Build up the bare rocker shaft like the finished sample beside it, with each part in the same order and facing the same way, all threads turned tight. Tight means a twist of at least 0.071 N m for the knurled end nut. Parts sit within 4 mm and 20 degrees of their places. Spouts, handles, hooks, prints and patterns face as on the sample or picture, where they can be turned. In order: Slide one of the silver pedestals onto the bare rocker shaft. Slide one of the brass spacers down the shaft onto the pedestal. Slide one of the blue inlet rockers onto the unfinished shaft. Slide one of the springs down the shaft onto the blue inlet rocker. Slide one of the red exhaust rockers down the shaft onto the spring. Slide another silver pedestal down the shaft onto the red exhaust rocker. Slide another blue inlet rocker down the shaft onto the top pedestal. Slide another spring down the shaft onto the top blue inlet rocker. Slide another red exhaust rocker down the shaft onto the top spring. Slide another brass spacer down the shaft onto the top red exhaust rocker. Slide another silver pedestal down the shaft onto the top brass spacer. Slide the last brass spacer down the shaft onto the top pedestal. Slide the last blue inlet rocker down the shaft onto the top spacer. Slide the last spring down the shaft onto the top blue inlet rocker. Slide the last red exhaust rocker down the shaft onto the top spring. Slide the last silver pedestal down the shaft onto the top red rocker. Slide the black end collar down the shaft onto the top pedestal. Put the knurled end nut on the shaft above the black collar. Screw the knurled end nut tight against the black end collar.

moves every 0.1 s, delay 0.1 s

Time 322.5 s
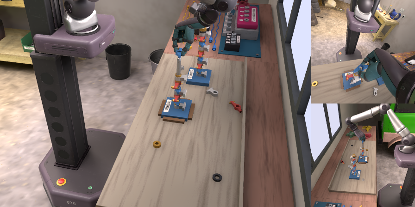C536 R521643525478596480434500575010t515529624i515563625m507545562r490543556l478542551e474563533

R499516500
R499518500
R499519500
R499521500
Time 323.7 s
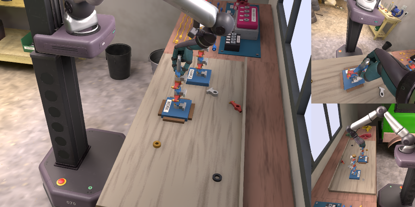C536 R521663525478596481434500575010t515529624i515563625m507545562r490543556l478542551e479571530

hold
hold
Rt501508498i501493498
Rt499500500i500500501
Rt500498500i500502500
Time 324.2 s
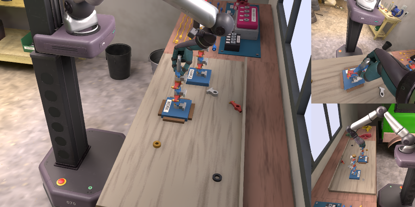C536 R521663525478596481434500575011t515529624i515564625m507545562r490543556l478542551e479571530

R499501501t500496500i500504500
Rt500494500i500506500m500500502r500499502l500499501
Rm500499507r500498506l501497503
R499499500t500497500m500498508r500499505l501498506
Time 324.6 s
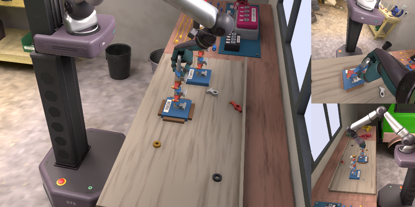C536 R521663525478596481434500575018t515524624i515569625m507545564r490542557l478542551e479571530

Rm500499507r500499503l501499503
Ri500501500m500500502r500500502l500500502
Rm500500502r500500502l500500502
R499495501m500500502r500500502
R500488503500501500500r500500502
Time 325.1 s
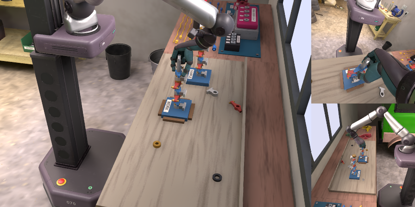C536 R521663525478596480434500575021t515522624i515571626m507543571r490541562l478540556e479571530

R502481509500506500500m500501502r500500502l500500502
R505476516500512500500r500500502
R507476524501517500500r500500502
R507480528501520500500l501500501
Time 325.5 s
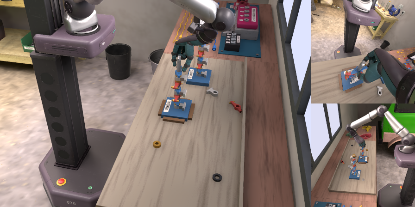C536 R522658527477596482439500579021t515522624i515572626m507544574r490541565l478540559e478569531

R506486530500522500500t500501500i500499500
R504490530500523500500
R503494531500523499500
R501498531500523499500
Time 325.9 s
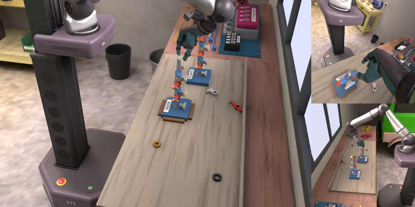C536 R525652538473596488461500592020t515522624i515571626m507544574r490541566l479540559e475564533

R499502530501523500500
R496504530501523500500
R494507530501523500500
R492509530500523499500
